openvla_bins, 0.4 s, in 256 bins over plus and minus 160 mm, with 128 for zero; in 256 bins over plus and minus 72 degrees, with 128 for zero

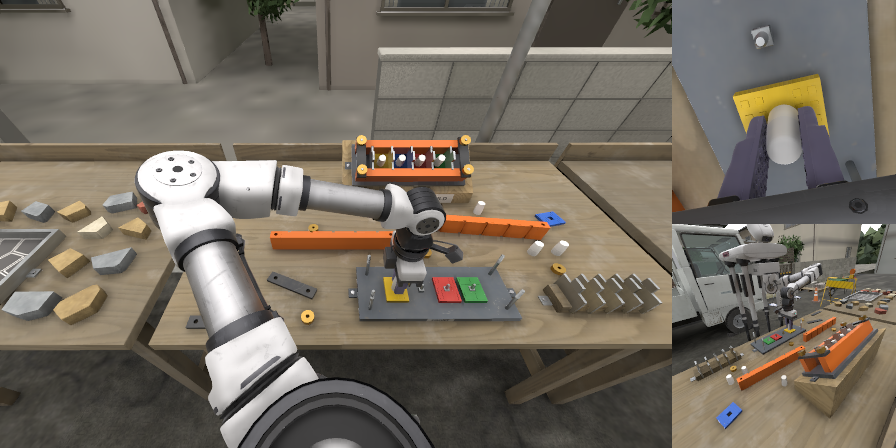R 144 137 608, -1 71 70, 0 70 -71, 22. Base. Head 0 45. Camera 573, 0 -71 -71

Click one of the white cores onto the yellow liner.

128 134 134 128 128 128 0 128 128 128 128 128
